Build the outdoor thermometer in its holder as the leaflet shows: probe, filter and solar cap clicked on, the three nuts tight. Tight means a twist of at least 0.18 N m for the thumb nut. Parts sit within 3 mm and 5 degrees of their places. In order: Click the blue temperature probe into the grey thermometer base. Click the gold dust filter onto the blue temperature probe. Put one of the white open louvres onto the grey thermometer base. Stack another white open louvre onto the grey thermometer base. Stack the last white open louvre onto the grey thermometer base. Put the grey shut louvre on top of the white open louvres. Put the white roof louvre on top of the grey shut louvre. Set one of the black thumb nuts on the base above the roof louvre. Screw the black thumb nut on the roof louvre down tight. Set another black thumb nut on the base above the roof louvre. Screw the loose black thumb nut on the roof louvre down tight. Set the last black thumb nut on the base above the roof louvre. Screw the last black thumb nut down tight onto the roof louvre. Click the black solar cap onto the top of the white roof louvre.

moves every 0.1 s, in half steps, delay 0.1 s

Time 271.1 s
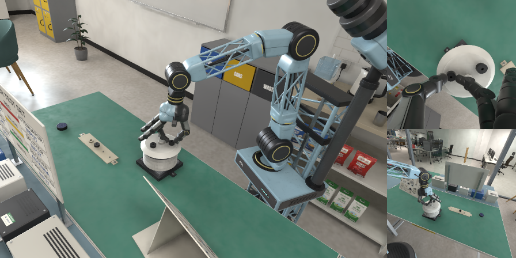C535 R498670472500600501401500516016t500479676i530621660m500519678r470622659e605566499

R502506502500582500500t500499500
R502506500500582502500
R500506500500580502500
R500506500498580500500
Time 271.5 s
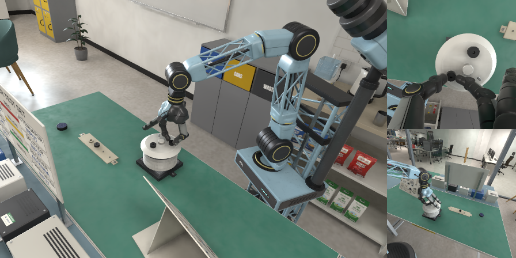C535 R498670472500600501428499569016t500479676i530621660m500519678r470622659e605566499

R502504500498582500500
R502504500500582500500
R500506500500580500500
R500506500500580500500
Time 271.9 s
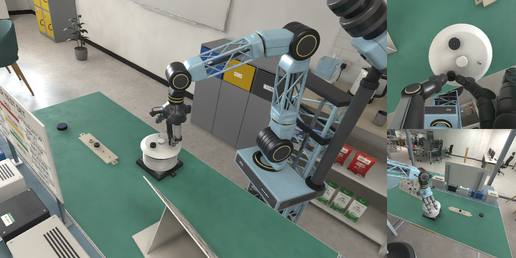C535 R498670472500600500480500598016t500479676i530621660m500519678r470622659e605566499

R502504500500582500500t500499501
R502504500500582500500
R502506500500580500500
R500506500500580500500
